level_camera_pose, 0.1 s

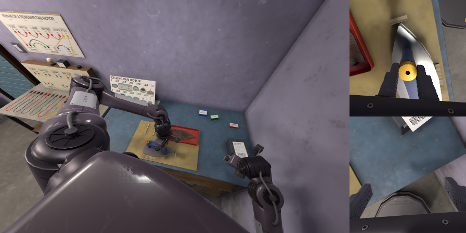R 306 603 170, 20 94 28, 81 0 -59, 110. L -63 700 329, 0 100 0, -55 0 -84, 25. Head 36 51. Camera 839, 0 78 63, 100 0 0
R576651293520594528581500441110 L484675332500600500445500416025 E500500

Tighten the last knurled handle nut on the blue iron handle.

L485675332500600500418500443036
